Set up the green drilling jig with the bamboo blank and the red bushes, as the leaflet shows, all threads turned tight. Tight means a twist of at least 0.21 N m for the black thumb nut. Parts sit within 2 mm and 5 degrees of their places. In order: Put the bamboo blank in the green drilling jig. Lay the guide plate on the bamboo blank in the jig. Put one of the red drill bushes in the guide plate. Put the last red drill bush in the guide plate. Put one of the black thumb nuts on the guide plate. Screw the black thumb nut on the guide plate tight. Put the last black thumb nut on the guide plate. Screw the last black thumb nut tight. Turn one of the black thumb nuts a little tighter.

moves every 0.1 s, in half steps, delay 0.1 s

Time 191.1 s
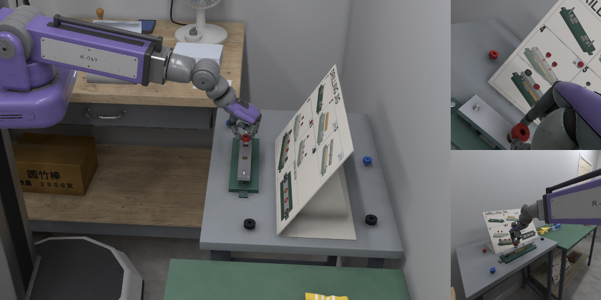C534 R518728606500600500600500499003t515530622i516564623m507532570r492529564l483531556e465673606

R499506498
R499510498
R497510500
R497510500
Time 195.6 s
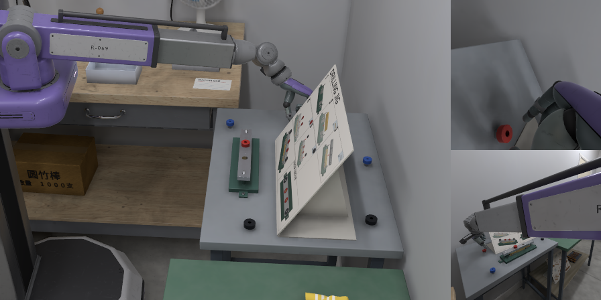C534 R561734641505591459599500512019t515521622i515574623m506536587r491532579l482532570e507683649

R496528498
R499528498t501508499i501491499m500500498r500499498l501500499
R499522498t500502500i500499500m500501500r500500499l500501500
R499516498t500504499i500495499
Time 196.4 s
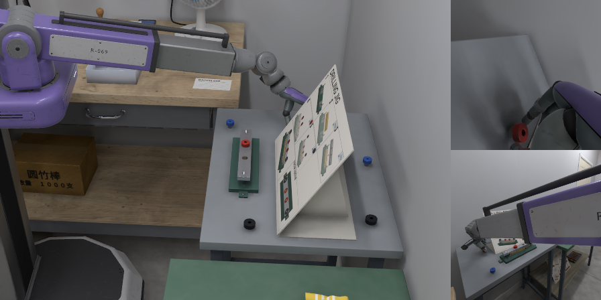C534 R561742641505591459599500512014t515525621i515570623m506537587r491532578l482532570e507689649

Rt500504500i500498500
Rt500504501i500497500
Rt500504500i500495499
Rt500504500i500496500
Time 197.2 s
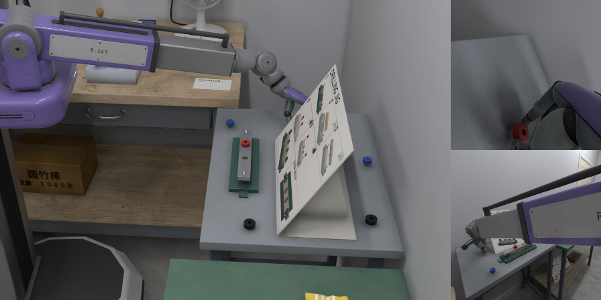C534 R561742641505591459599500512007t515530622i515567623m506536587r491532578l482532570e507689649

Rt502516494i502483496m500498496r500499496
Rt502518494i503481495m500498496r500499496l502499496
Rm500498496r500499496l502499496
Rm500499496r500499496
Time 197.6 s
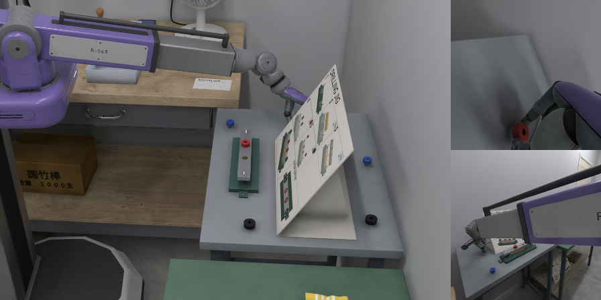C534 R561742641505591459599500512003t515531622i516565623m506534582r491530574l483531565e507689649

Rm500499496r500499496l501499496
Rm500499496r500499496l500500496
R496494498m500499496r500499496
R496480498m500499496r500499496l500500498
R494460499m500499496r500499496l500500498
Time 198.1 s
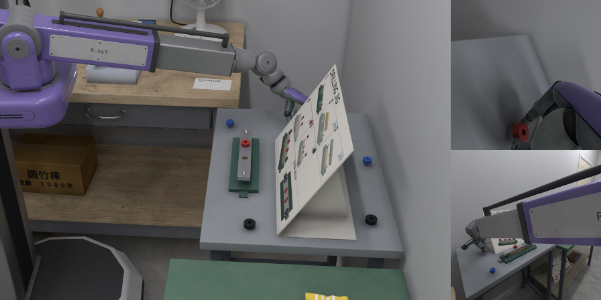C534 R560742641505591459599500512002t515532622i516565623m507532576r492529569l483530559e507689649

R477442506500502500500
R454436508500504500500m500500497r500500496l500501499
R425444494500508500500
R406456470500510500500
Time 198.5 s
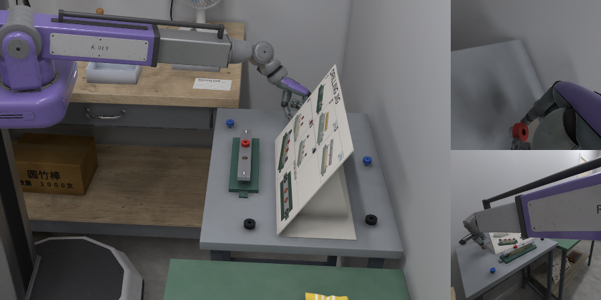C534 R556732642505591459599500511002t515532622i516565623m507532573r492528566l483530557e502681650

R406464441501512502500m500501498r500501498
R417468419501514502500
R431476402500514500500
R440484393500512500500
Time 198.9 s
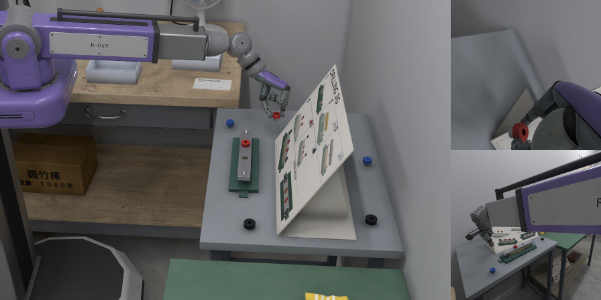C534 R539725633502592460600500504002t515532622i516565623m507533570r492529564l483531557e486674644

R448490390500510500500
R452492392498510501500
R455492397498510501500
R458490408498510501500
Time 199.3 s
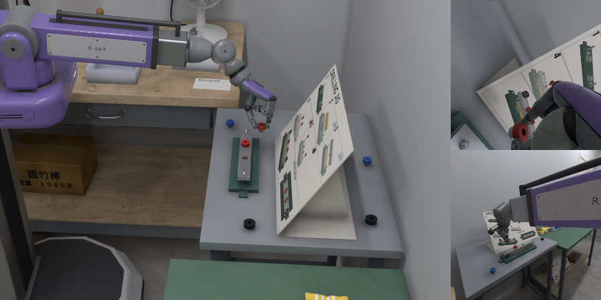C534 R528722612499592460600499496002t515532622i516565623m507533570r492529564l483531557e475672628

R461492420498508501500
R465498432498508501500
R472512449
R479524466500504500500
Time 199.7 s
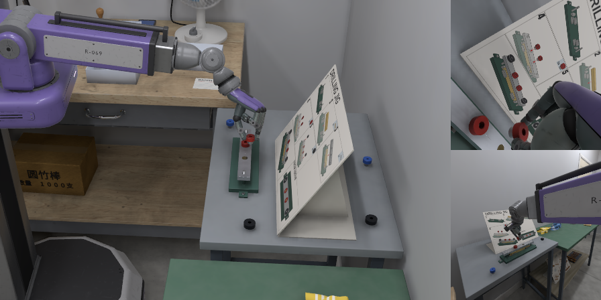C534 R519721596496592460600500491002t515532622i516565623m507533570r492529564l483531557e468671616

R489528481
R494524492
R498514497
Rt503518494
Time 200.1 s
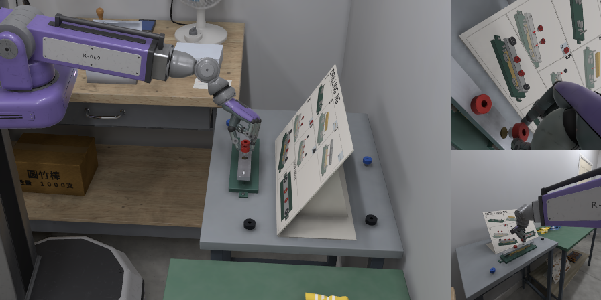C534 R516727591496592460599500489002t515532622i516565623m507533570r492529564l483531557e466675613

R500500500
hold
hold
hold
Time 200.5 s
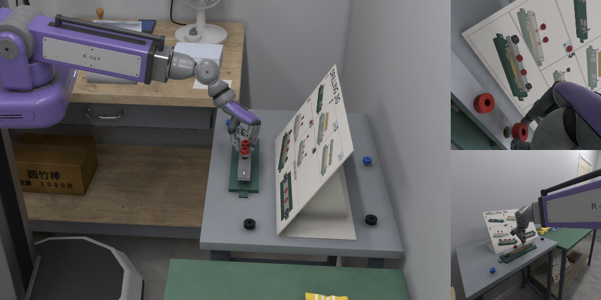C534 R517727592496591460599500489002t516532622i516565623m507533570r492529564l483531557e466676613

hold
hold
R500498500
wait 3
R497500500
R497502500
R499504498
R499506498
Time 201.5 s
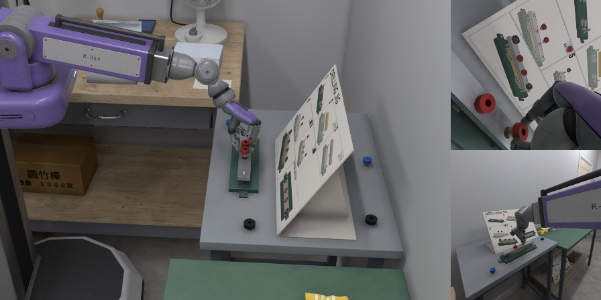C534 R517728592496591460599500489002t516532622i516565623m507533570r492529564l483531557e466676613

R499508498
R499510498
R499510498
R499510498
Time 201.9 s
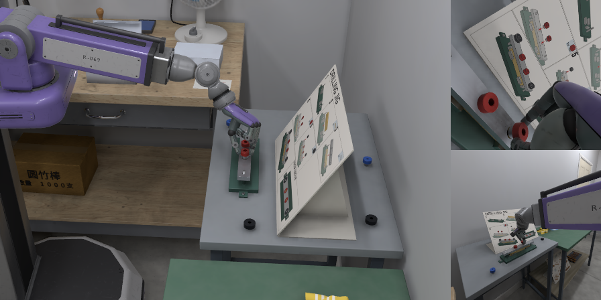C534 R517729592496591460599500489002t516532622i516565623m507533570r492529564l483531557e466677613

R497510500
R499510498
R499506498
hold
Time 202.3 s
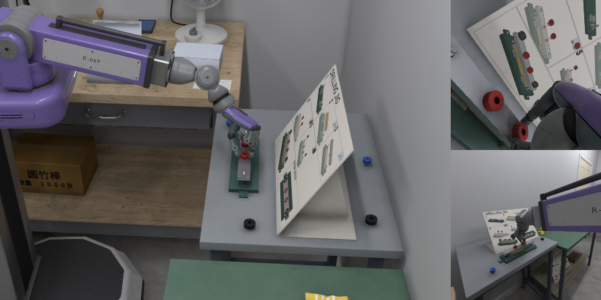C534 R517732592496591460599500489002t516532622i516565623m507533570r492529564l483531557e466679613

hold
Rt502513495i501486497
Rt501505499i501495499
R500496500t500499500i501500500r500499500
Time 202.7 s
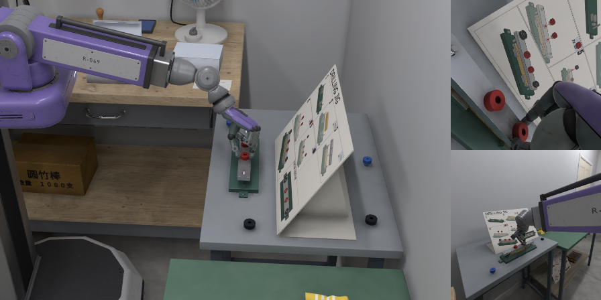C534 R517732591496591460599500489003t516532622i515566623m507533570r492529564l483531557e466679613

Ri501500500r500499500
R499496498t500499500i500501500r500500499
R499492498t500501500i500499500r500501500
R497478500t500499500i500501500
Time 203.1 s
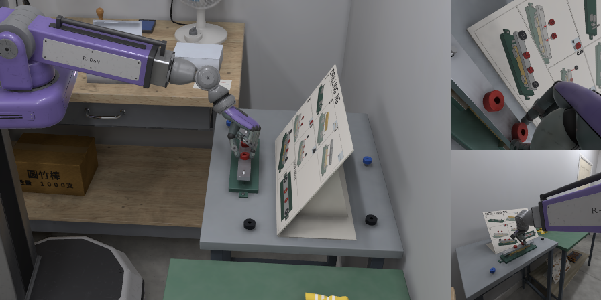C534 R517732591496591460599500489006t516529622i516567623m507533570r492528565l483531557e466679613

R499464496t500494499i500506500m500500502r500500501l500500501
R499460474504496499500t500489499i499511500m500500506r500500505l500499505
R502466447512490499500t499490500m500500509r500499506l500499507
R502488416517484500500i499505500m500501507r499502509l500500506
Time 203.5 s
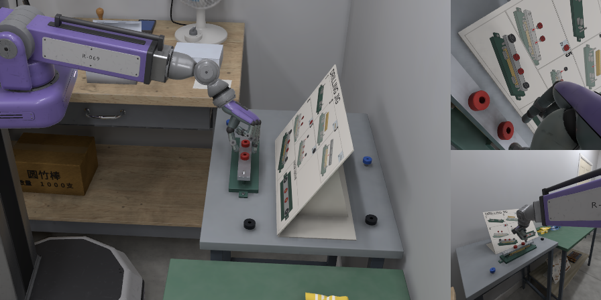C534 R517725589497592461600500491016t516522622i516575623m507533574r492529568l483530559e466675611

R503510396522480500500i499500500m500501504l500501504
R505520384523478498500i500499500m500501503r499502505l500501503
R505518382523476501500m500501503r500501504l500502507
R505516382523476501500m500501503
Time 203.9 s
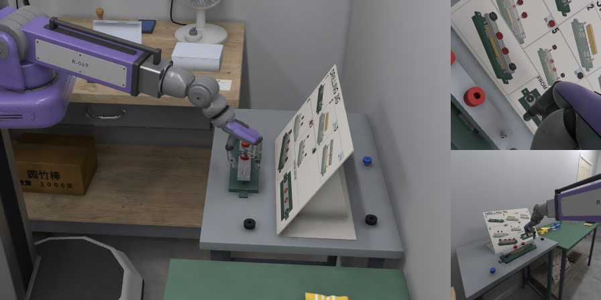C534 R517727569501597475600500505022t515518622i515577623m507534580r491531576l482531565e466674588

R506518383521478502500m500501503
R506516386521478502500m500501503
R506514396519480503500m499501503
R503512410518482505500m499501503
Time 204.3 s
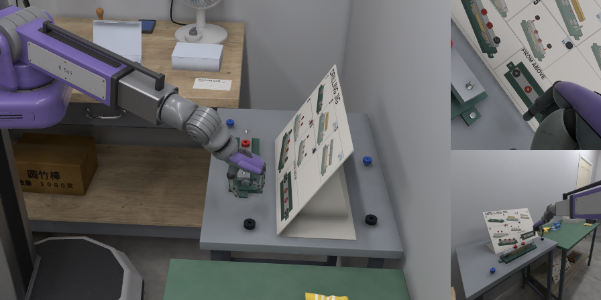C534 R518731547502600490598500520023t515518622i515577623m507535583r492531579l482532570e469676559

R504514429515486504500m500501503
R502518454509490503500m500501502
R502522474506496501500
R498516490
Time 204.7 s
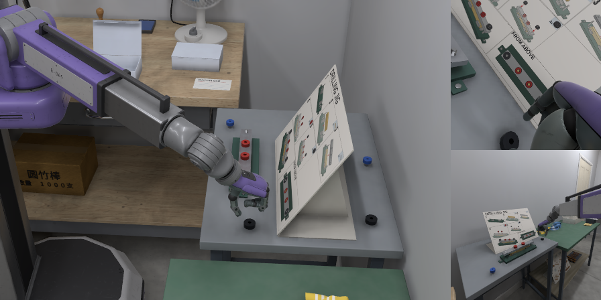C534 R519734534500600500596500529023t515518622i515577623m506536586r492531579l482532570e473680539

R498508497500500500500
hold
hold
hold
hold
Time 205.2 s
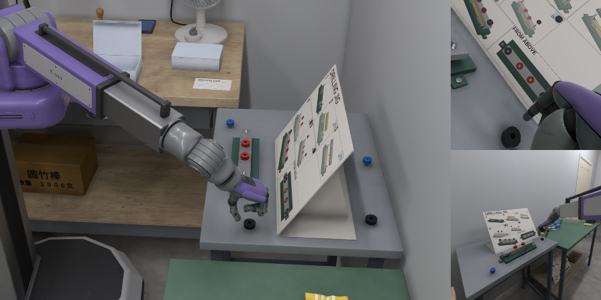C534 R519736533500600500596500529023t515518622i515577623m506536587r492531579l482532570e473682537

hold
R500496503
hold
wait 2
R500510500
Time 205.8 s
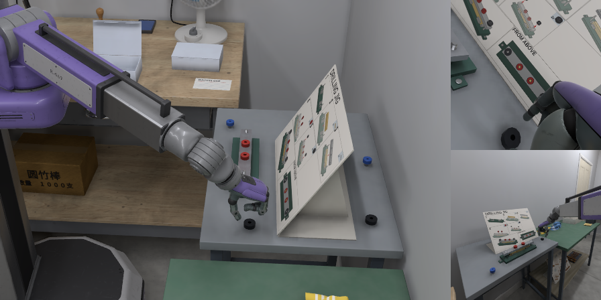C534 R519736534500600500596500529023t515518622i515577623m506536587r492531579l482532570e474681538

R500522500t500502500i500499500
R500528500
R500528500t500507499i500494500m500500499r500500498l500500499
R500524500t500501500i500499500m500501500r500500499l500500501
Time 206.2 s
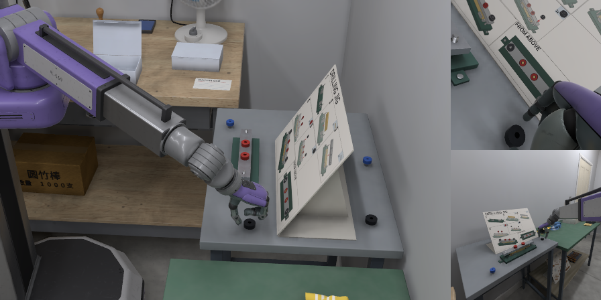C534 R519740534500600500596500529021t515520622i515576623m506536587r492531579l482532570e474684537

R498518501t500501500i500499500l500500501
R498508501i499500500m500500501
hold
hold
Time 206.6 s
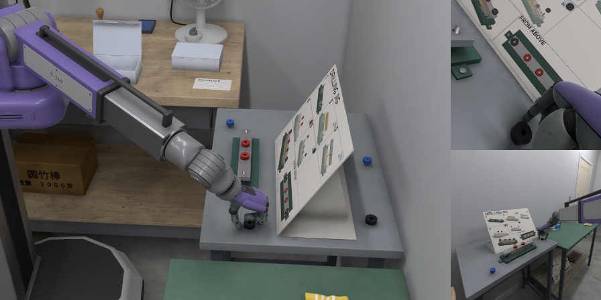C534 R519743534500600500596500529018t515522622i515574623m506536587r492531578l482532570e474688537

Rt500503500i500497500
Rt500505500i500494500
Rt500505500i500493500
Rt500505500i501493500
Rt500504500i501494499
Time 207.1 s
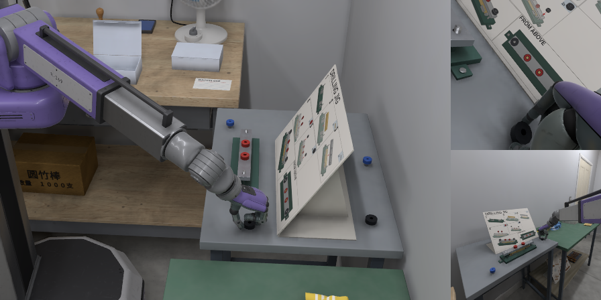C534 R519743534500600500596500529011t515526622i515568623m506536587r492531578l482532570e474688537

Rt500501500i500498500
Rt501508498i501492499m500500498r500500498l500500499
Rt502515495i502485497m500498496r500499496l501499496
Rt502519493i503481495m500498496
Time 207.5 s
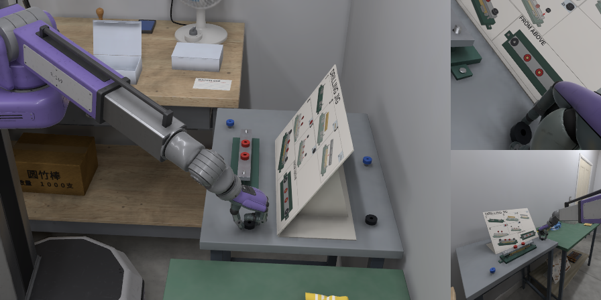C534 R519743534500600500596500529009t515527622i515566623m506536586r492531578l482532570e474688537

Rm500498496r500499496l502499496
Rt502519494i503480495m500498496r500499496l502500496
Rm500498496r500499496l502500496
Rm500499496r500499496l501499496
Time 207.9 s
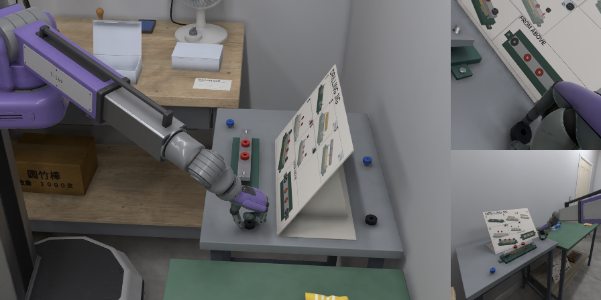C534 R519744534500600500596500529006t515528622i515565623m506533581r492530573l483531564e474688537

Ri503482495m501499496r500499496l500499496
Rt502520493m501499496r500499496
R499496498m500499496r500499496l500500498
R498482501t502521493m500499496r500499496l500501498
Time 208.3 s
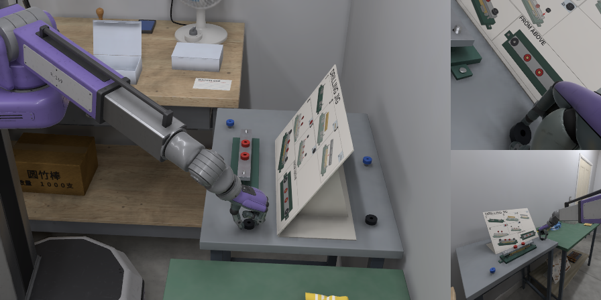C534 R519743534500600500596500529006t515527622i516564623m507532576r492529569l483530559e474688537

R499464506
R499446523500498500500t502520493m500500497r500500496l500501498
R500438546500496500500
R499446576500494500500
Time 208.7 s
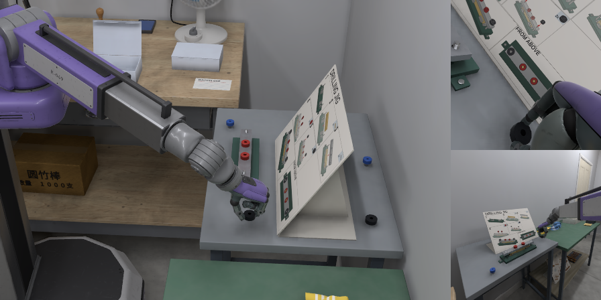C534 R519736536500600500595500530006t515527622i516565623m507532573r492528565l483531557e474683539

R501458599500492500500m500501498r500501498
R501468609501490502500
R500468612501490502500
R500468612502490499500
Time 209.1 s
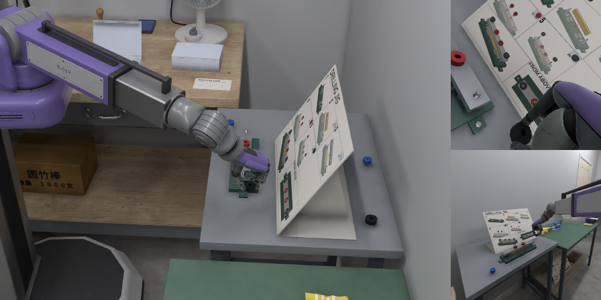C534 R520728555500600499594501535006t515528622i516565623m507533570r492529564l483531556e474675553

R497470612502492499500
R497474612502492499500
R497480614500492500500
R495490616502490499500
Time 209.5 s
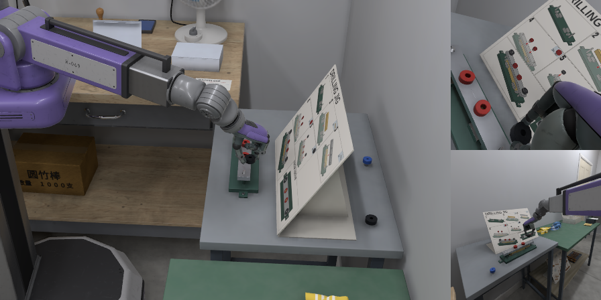C534 R520722581500600499591500541006t515528622i516565623m507533570r492529564l483531556e473670576

R492498615503490500500
R493500612503490500500
R494498607500492500500
R495494601502492499500
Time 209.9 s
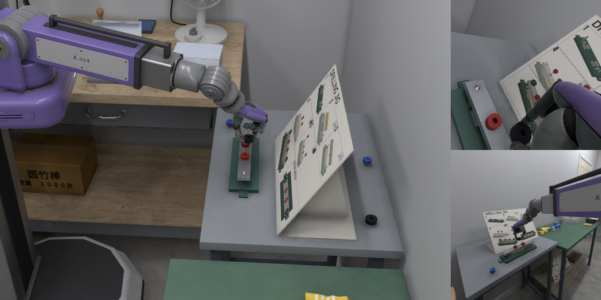C534 R520722601500600499589500546006t515528622i516565623m507533570r492529564l483531556e473669589

R494492592502492499500
R496494581503494500500
R496500568503494500500
R498512553t503520493
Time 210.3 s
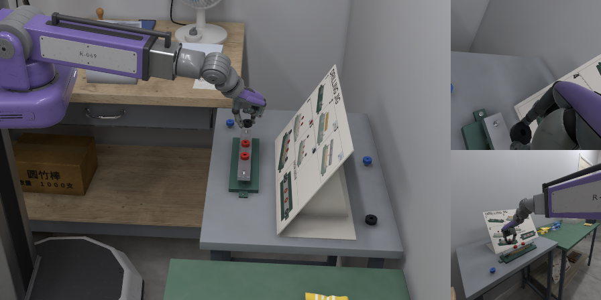C534 R519721618500600500587500550006t515528622i516565623m507533570r492529564l483531556e472669604

R498522536500496500500
R498526518
R499522506
R498512501
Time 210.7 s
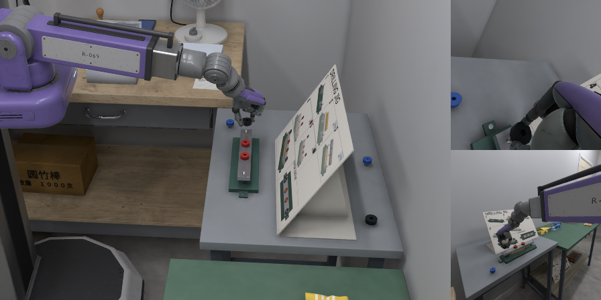C534 R519726625500600500585501552006t515528622i516565623m507533570r492529564l483531556e473672610

R499504498
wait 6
R499498498
hold
hold
R498498497502492499500
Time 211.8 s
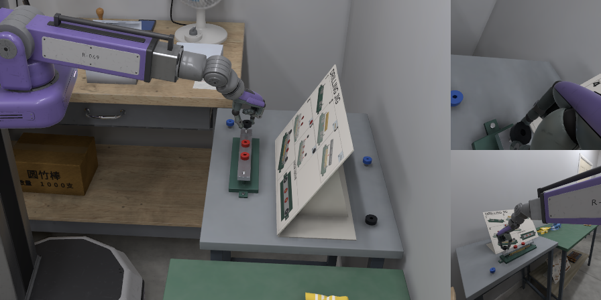C534 R519727625500600500585500552006t515528622i516565623m507533570r492529564l483531556e473673610

R498500497500476500500
R498502497500464500500
R499502498500458500500
R499502498500458500500
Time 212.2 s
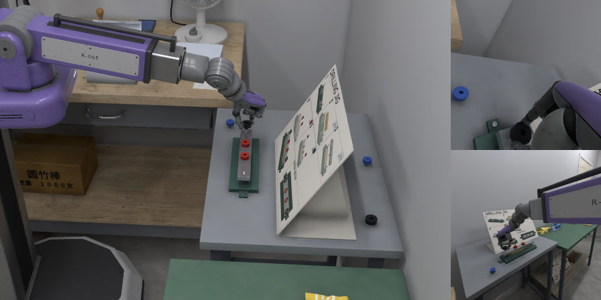C534 R519727625500600500577500563006t515528622i516565623m507533570r492529564l483531556e475674607

R499502498500458500500
R499502498501458502500
R499502498501458502500
R497502500501458502500
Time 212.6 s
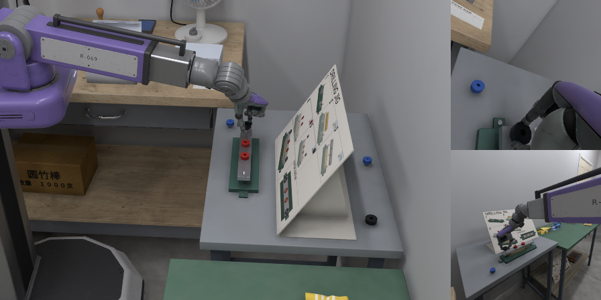C534 R519728624500600500556500583006t515528622i516565623m507533570r492529564l483531556e482674603

R497502500500458500500
R499504498500458500500t504520493
R499504498500458500500
R499502498501458502500
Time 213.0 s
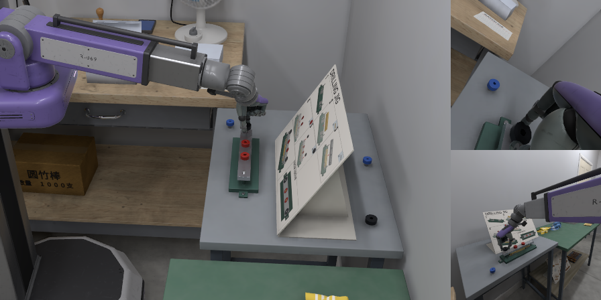C534 R519729624500600500530500595006t516528622i516565623m507533570r492529564l483531556e489675601

R499502498501458502500
R499504498501468502500
R497504500500484500500
hold
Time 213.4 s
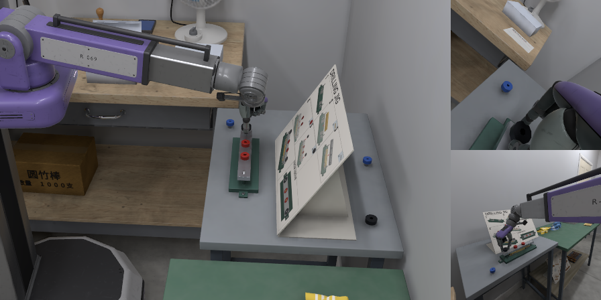C534 R519730625500600500503500600006t517528622i516565623m507533570r492529564l483531556e497676600

hold
hold
R499498498500544500500
R499498498500588500500t502519493
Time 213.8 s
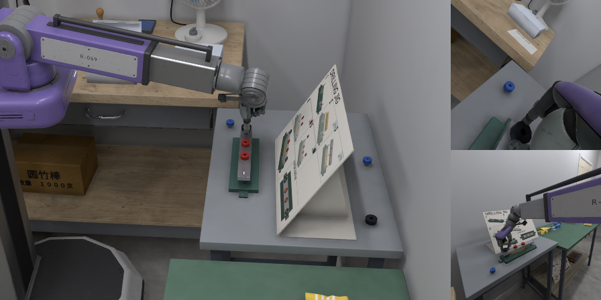C534 R519730625500600500503500600006t517528622i516565623m507533570r492529564l483531556e497677600

R498498497500614500500
R498498497500618500500
R499498498499618498500
R499498498499618498500
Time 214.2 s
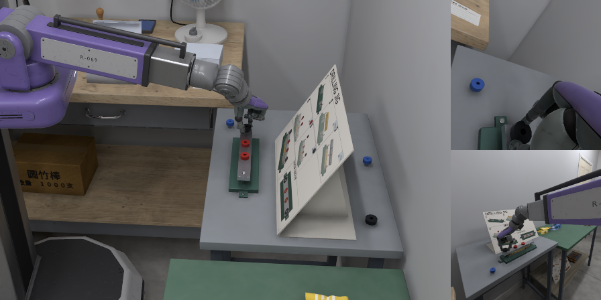C534 R519731624498600500576501564006t516528622i516565623m507533570r492529564l483531556e476676607

R499498498500616497500
R499498498499612496500
R497498500498608497500
R498498501498606497500t501518494
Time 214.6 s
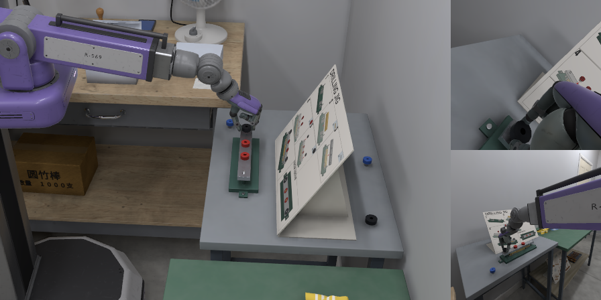C534 R519731624499600501600501503006t517528622i516565623m507533570r492529564l483531556e468676617

R500498500499610498500
R499498498499614498500
R500498497497618500500
R500498497497618500500
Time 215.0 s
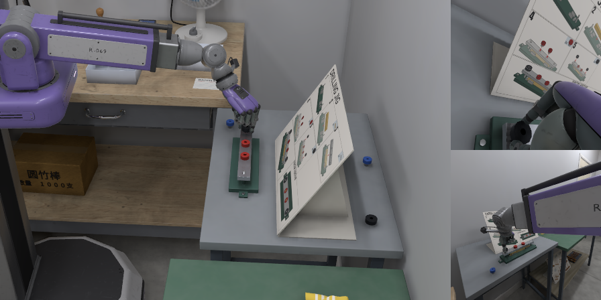C534 R519731624500600501576501435006t516528622i516565623m507533570r492529564l483531556e469676633

R499498498497620500500
R499498498498620501500
R499498498498618501500
R499498498498618501500
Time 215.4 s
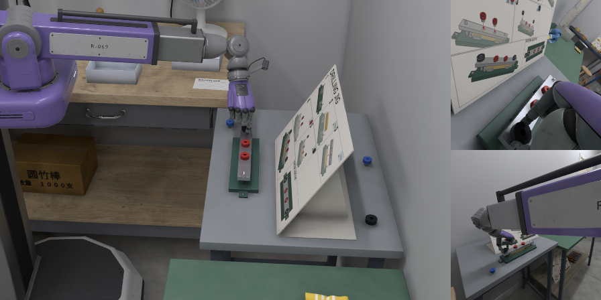C534 R518731624501600501505501400006t515527622i516565623m507533570r492529564l483531556e486676645

R499498498498618501500
R499498498500618503500
R500498497501590502500
R500498497501548502500
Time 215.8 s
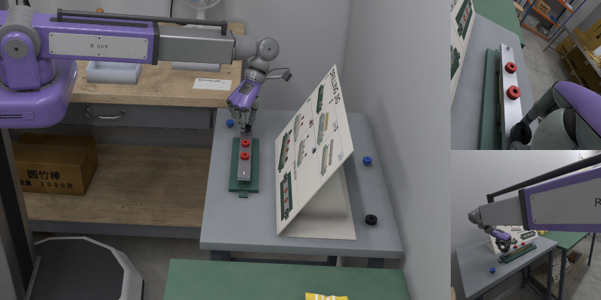C534 R518731624501600500433500425006t515528622i516565623m507533570r492529564l483531556e507677645

Rt505519493
hold
hold
Rt504514496i502487497
